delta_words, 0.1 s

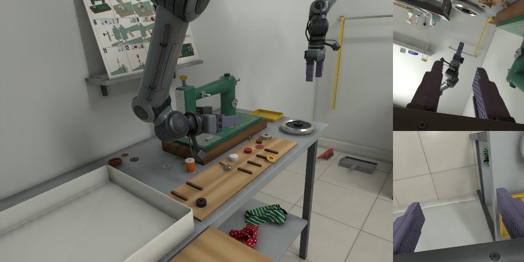R 515 267 1256, 0 100 0, -68 0 -73, 94. L 74 280 788, 74 19 64, -67 14 73, 40. Base. Camera 449, -3 36 93, 100 7 0

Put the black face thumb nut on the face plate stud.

R right 0 L left 7 down 7 near 16 tipnear 8 cw 2 tipleft 2 B500500500
